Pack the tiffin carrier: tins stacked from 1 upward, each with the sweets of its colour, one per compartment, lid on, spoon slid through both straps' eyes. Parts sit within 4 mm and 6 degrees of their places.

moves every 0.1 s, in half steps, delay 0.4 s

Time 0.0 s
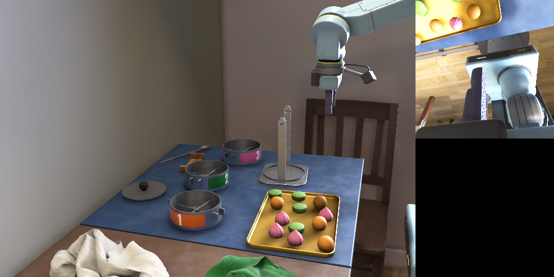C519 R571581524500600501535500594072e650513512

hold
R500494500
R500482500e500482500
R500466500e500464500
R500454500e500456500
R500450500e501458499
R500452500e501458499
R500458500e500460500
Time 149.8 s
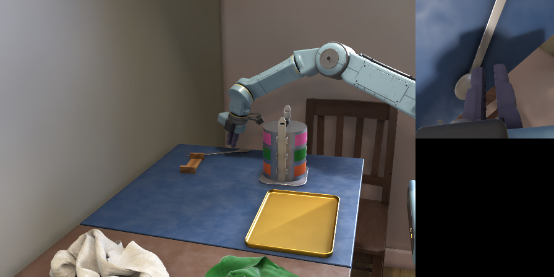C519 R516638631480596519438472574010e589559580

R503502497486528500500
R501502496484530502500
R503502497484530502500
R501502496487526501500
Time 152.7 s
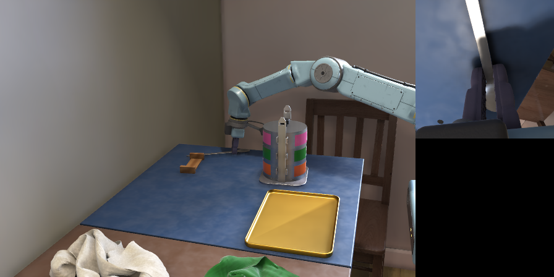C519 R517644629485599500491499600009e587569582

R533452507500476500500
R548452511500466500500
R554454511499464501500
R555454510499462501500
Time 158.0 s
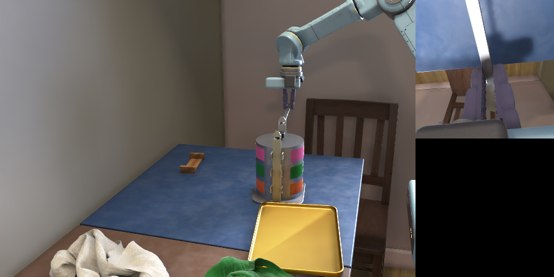C519 R561599602496599485404500526009e628518571

hold
R504498518
R513502532
R533524518500500500500
R547548490
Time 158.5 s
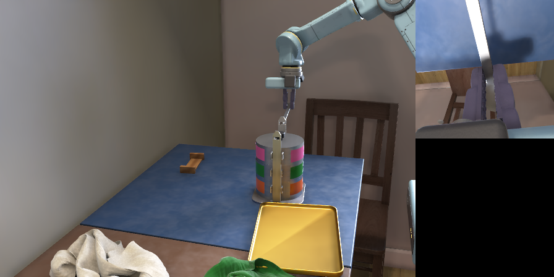C519 R561599602496599485404500526009e628518571

R555562476
R556568474501500499500
R558572473
R558572473
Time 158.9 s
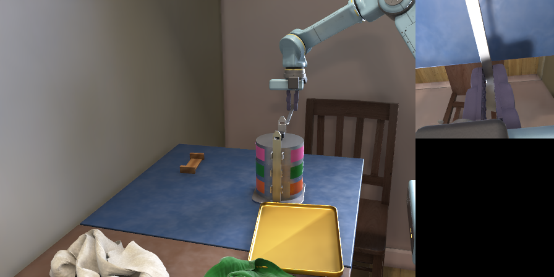C519 R565601606496599484403500526009e629519573

R558574473
R554570474
R554570474501500499500
R551564477
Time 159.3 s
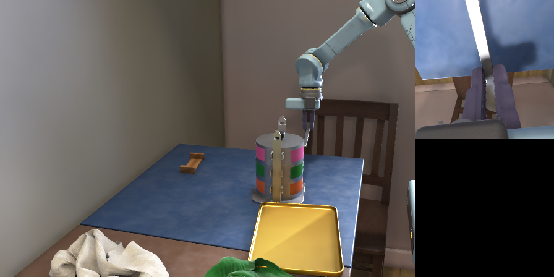C519 R579618600497599485403500526009e634517573

R537548483
R524532490
R511514494
R503504497
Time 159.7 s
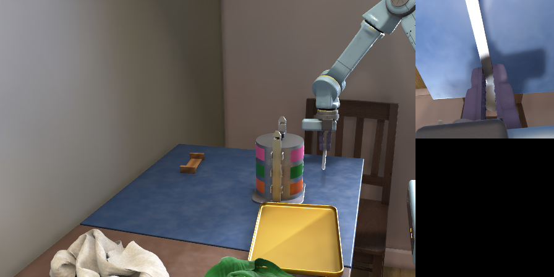C519 R590632595497599486403501526009e637519577

hold
hold
R500506500
R500514500
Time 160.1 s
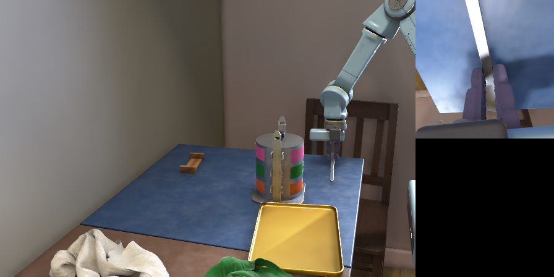C519 R595640592497599486403501526009e637521579

R499518499
R500516500
R500510500
R500504500500500500510
R500500500500500500508
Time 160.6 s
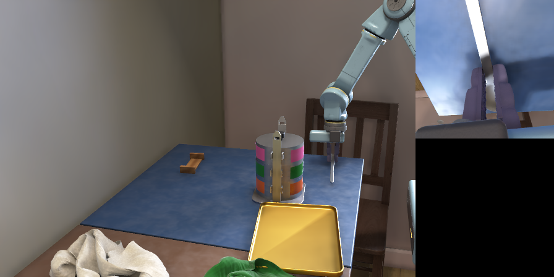C519 R595642592497599486403501526009e636523580

hold
hold
hold
hold
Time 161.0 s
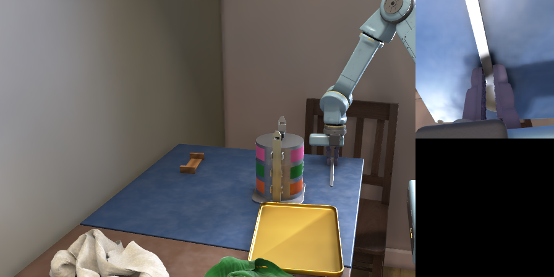C519 R595644592497599486403501526010e635524581

R501484499
R504464493
R500452469
R491446443503500500515
R483444429504500499500
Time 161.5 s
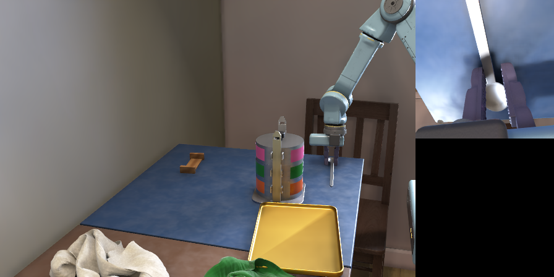C519 R595644592497599486403501526017e635524581

R477442424504500499500
R471444424504500499500
R467442422504498499500
R464444428
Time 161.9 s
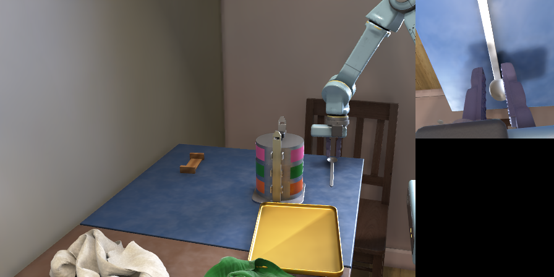C519 R594633583497599487403500526019e637516573

R459444428503500500500
R456446431504500499500
R452444432504500499500
R446446435503500500500
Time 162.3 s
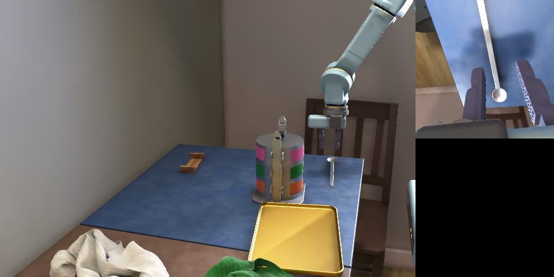C519 R588622568498600491403500526032e636506556

R442446440503500500500
R439448442504498499500
R433450442504498499500
R428454445504500499500
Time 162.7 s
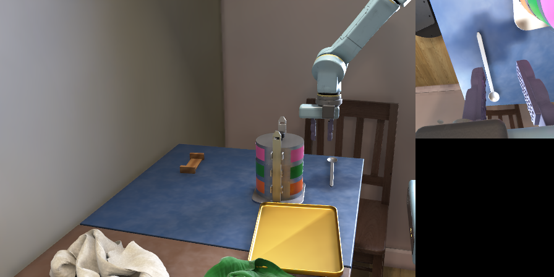C519 R577607551498600494403500525032e635500542

R426458450
R423468455503500500500
R425478462503500500500
R442498473503500500500
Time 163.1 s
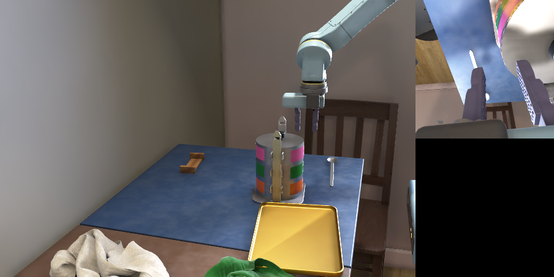C519 R563596538499600497403500525032e631499535

R466512486
R484512496
hold
hold
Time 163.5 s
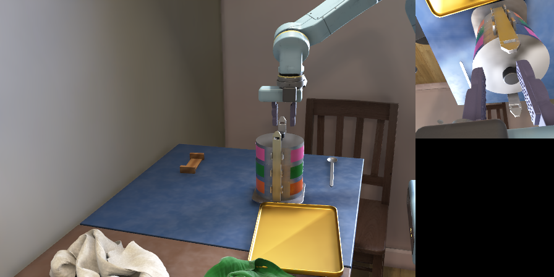C519 R546590529500600500403500525032e621503535

hold
R500512500
R499526501
R499536501501498499500
R500538500
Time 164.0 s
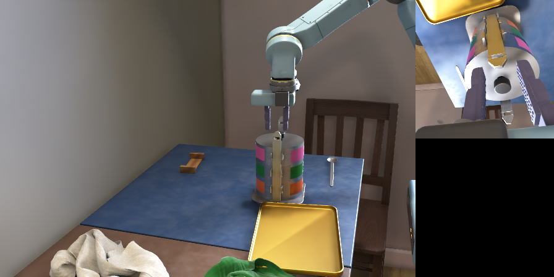C519 R543592528499600500403499525032e616505536

R497534500500500500500
R493526501e486512514
hold
hold
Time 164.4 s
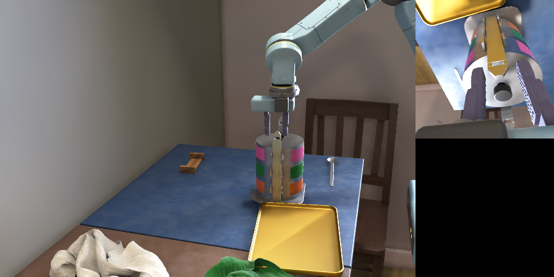C519 R543597528500600501403500524032e614506537

R500500500
R500502500500500500468
hold
hold
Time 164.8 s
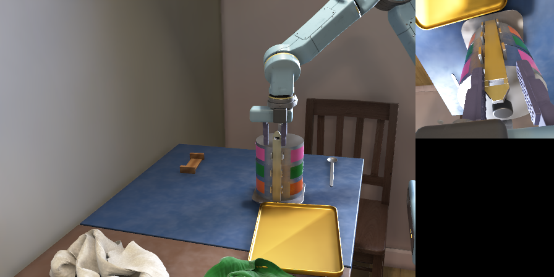C519 R542602528500600500403500524032e611509540

hold
hold
hold
hold
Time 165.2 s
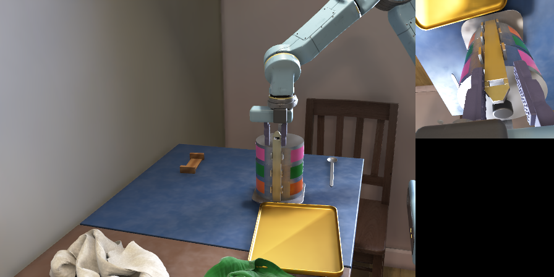C519 R542602528500600500403500524025e611509539

R501498507
R504498516
R506500523
R506500525
R504498521
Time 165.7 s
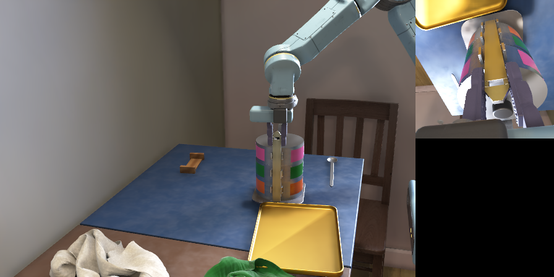C519 R542602528500600500403500524021e611509539

R506500523
R506500523
R506500523
R506500523
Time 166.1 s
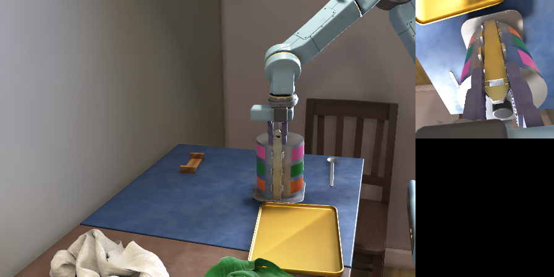C519 R543602531500600500403500524021e612508541

R507500524
R506498523
R506500523
R506500523
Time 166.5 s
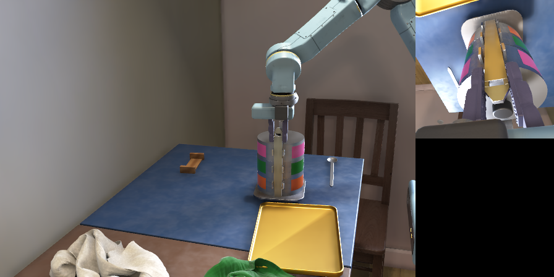C519 R544602535500600500403500524021e613508542

R506500523
R506500523
R506500523
R506498523
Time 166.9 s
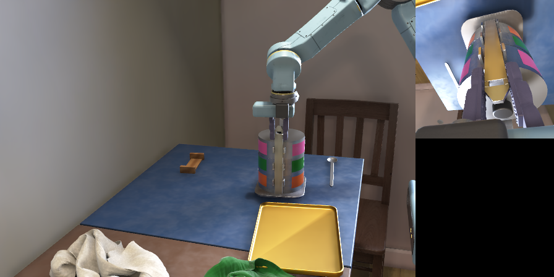C519 R545602540500600500403500524021e614508543

R507500524
R507500524
R506500523
R504498521
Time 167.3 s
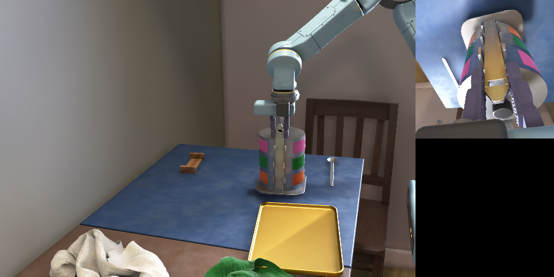C519 R546602543500600501403500524021e615508545

R506500523
R506500523
R506500523
R506500523
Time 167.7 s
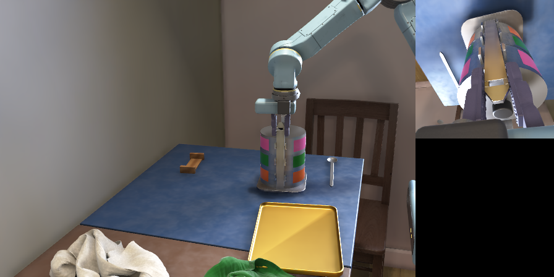C519 R548602548500600500403500524021e617508546

R507498524
R507500524
R506500520
R503500514
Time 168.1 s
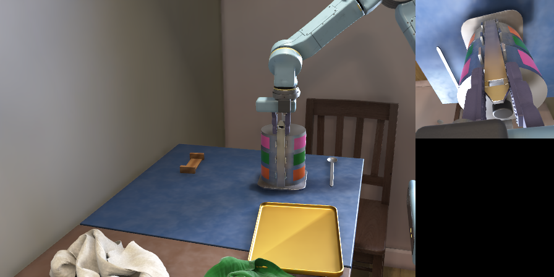C519 R549602552500600501403500524021e618508547

R501500507500502500510
R501500507500502500509
hold
R500500500
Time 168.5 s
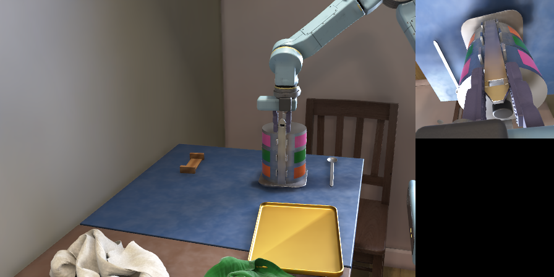C519 R550602556500600501403500524021e619508549

hold
hold
hold
hold
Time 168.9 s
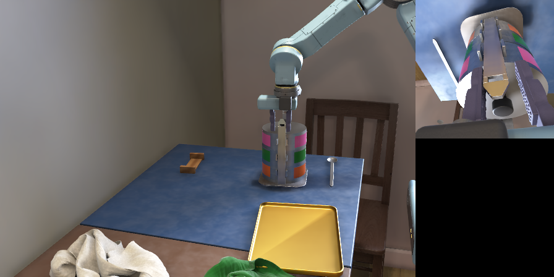C519 R550602557500600500403500525031e619508549

hold
hold
hold
R500486500
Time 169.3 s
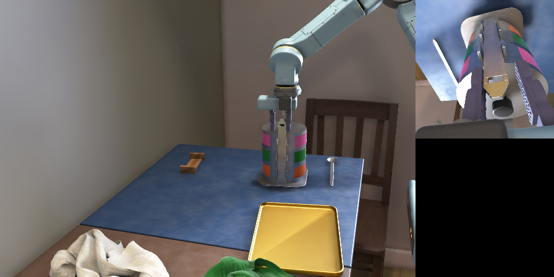C519 R550602557500600500403500525031e619508549

R503470500
R504450499
R507442501
R513462524
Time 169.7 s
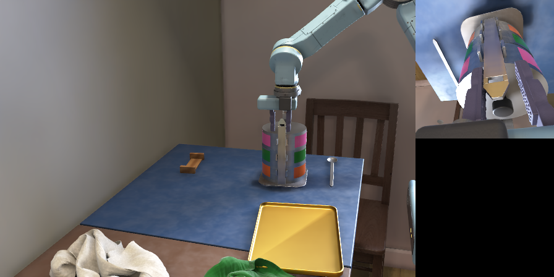C519 R550602557500600500403500525031e619508549

R519496552500500500508
R519518561
R517522554
R513518538501500499500
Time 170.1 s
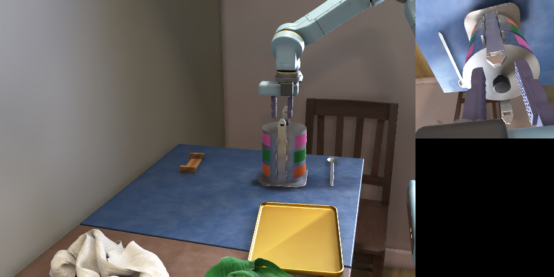C519 R551592557500600500403499525031e623505546

R509512525
R504506510
hold
hold
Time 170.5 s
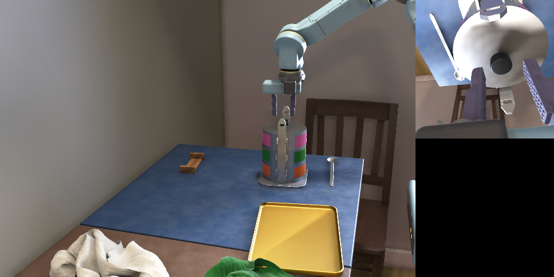C519 R556595569500600501403500525039e625506550

hold
R499520499
R497538500
R493536501
R493526501
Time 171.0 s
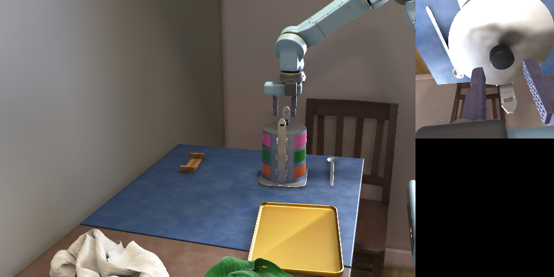C519 R557596572500600501403500525039e625507551

R493514501
hold
hold
R500500500500500500461
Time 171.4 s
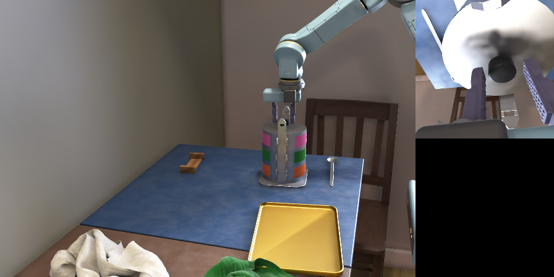C519 R556602572500600501403500525039e623509553

hold
hold
hold
hold
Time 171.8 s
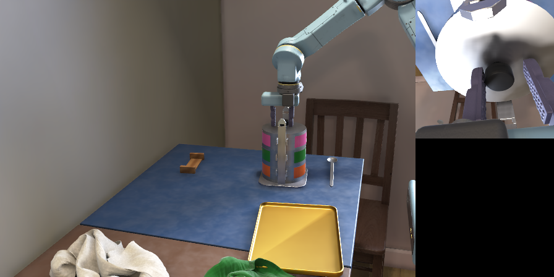C519 R555603572500600501403500525039e622510554

hold
R500498500
R500490500
R500482500
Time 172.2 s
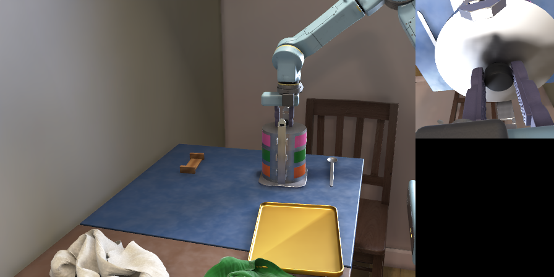C519 R555603572500600501403500525026e622510554

R500474500
R500464500
R500444500e521486487
R494430500
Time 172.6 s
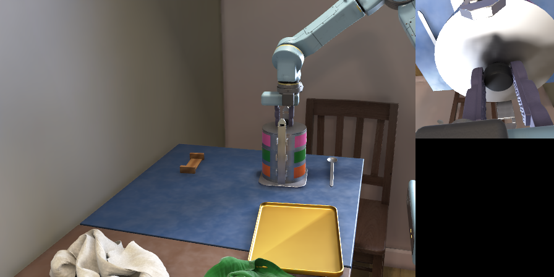C519 R555603572500600501403500525026e622509554

R465442504
R431464505
R412500495
R407526478
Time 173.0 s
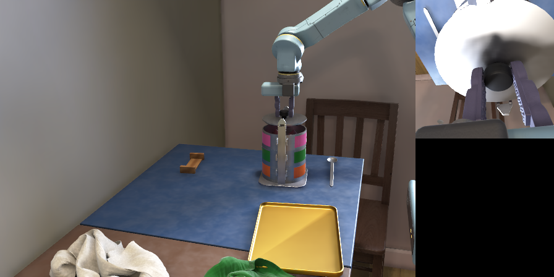C519 R555594572500600501403500525026e625507552

R411546462
R422556451
R436560442
R440564432
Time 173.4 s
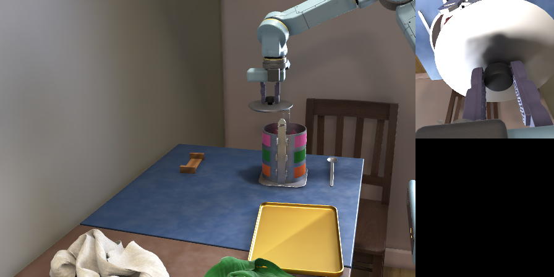C519 R543586572500600501403500525026e617511553

R450564431
R456564428
R460566427
R463568424
